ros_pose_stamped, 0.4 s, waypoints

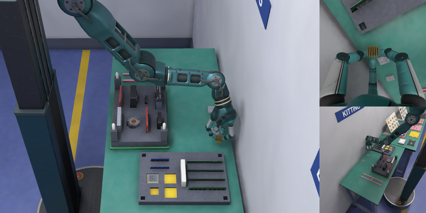R 574 -63 61, 0 0 -100, -58 82 0, 21, tips 0 -22 152, 20 12 152, -9 5 147. Base. Camera 317 -1189 1351, 1 70 -71, 100 0 1
pose: {position: {x: 0.5735, y: -0.0635, z: 0.0612}, orientation: {x: -0.302, y: 0.953, z: -0.001, w: 0.000}}
gripper: {position: 0.0208}
thumb: {thumb_x: 0.0000, thumb_y: -0.0220, thumb_z: 0.1520}
index: {index_x: 0.0201, index_y: 0.0116, index_z: 0.1522}
middle: {middle_x: -0.0094, middle_y: 0.0054, middle_z: 0.1474}
base: {forward: 0.0000, left: 0.0000, turn_left: 0.000}

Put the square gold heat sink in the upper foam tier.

pose: {position: {x: 0.5627, y: -0.0745, z: 0.0950}, orientation: {x: -0.260, y: 0.966, z: 0.000, w: 0.000}}
gripper: {position: 0.0058}
thumb: {thumb_x: 0.0000, thumb_y: -0.0107, thumb_z: 0.1475}
index: {index_x: 0.0064, index_y: 0.0038, index_z: 0.1452}
middle: {middle_x: -0.0081, middle_y: 0.0048, middle_z: 0.1470}
base: {forward: -0.0001, left: 0.0000, turn_left: 0.000}
